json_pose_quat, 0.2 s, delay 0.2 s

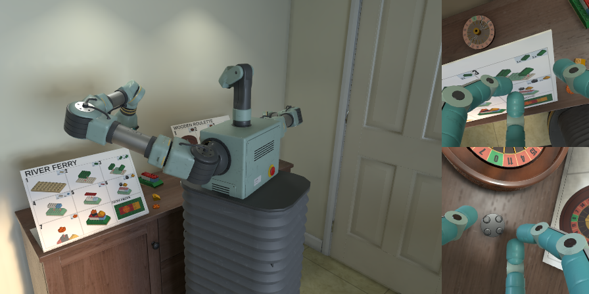R 336 -652 75, 24 43 -87, 87 -49 0, 30, tips 0 -48 147, 9 5 146, -9 5 147. L 525 107 326, 49 -11 -87, -8 -99 8, 31, tips 0 48 147, 10 -6 146, -9 -5 147. Base. Camera -529 969 728, 52 -79 -32, -83 -55 1
{"right": {"position": [0.336, -0.652, 0.075], "rotation": [0.128, -0.833, -0.491, -0.220], "gripper": 0.030, "thumb": [0.000, -0.048, 0.147], "index": [0.009, 0.005, 0.146], "middle": [-0.009, 0.005, 0.147]}, "left": {"position": [0.525, 0.107, 0.326], "rotation": [0.047, 0.966, -0.027, 0.255], "gripper": 0.031, "thumb": [0.000, 0.048, 0.147], "index": [0.010, -0.006, 0.146], "middle": [-0.009, -0.005, 0.147]}, "base": [0.000, 0.000, 0.000]}

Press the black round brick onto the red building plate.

{"right": {"position": [0.335, -0.654, 0.067], "rotation": [0.127, -0.835, -0.487, -0.221], "gripper": 0.029, "middle": [-0.008, 0.005, 0.146]}, "left": {"position": [0.524, 0.108, 0.326], "rotation": [0.048, 0.965, -0.026, 0.255], "middle": [-0.008, -0.005, 0.147]}}
